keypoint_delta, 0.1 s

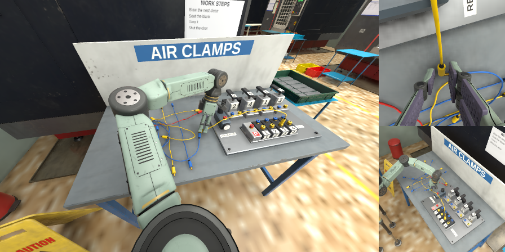R 70 459 467, -18 96 -22, -2 -23 -97, 24. Base. Head -4 44. Camera 494, 0 69 72, 100 0 0

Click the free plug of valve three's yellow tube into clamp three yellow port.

R500505500 B500500500
